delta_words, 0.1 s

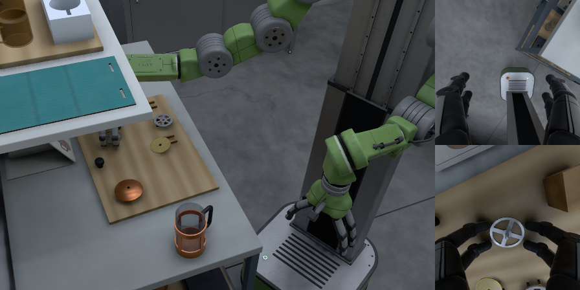R -280 1036 1099, -1 100 0, -8 0 100, 53, tips 18 -34 136, 18 35 134, -18 34 133, -18 -35 135. L 279 915 680, -2 100 0, -75 -1 66, 126, tips 18 74 147, 18 -74 147, -18 -74 147, -18 74 147. Base. Camera 1901, 3 69 72, 100 -4 0

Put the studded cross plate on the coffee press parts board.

R right 9 up 17 near 3 tipaway 1 tipright 1 open 4t500496500i500499500m500499500r500501500 L right 0 tipaway 0 B500500500
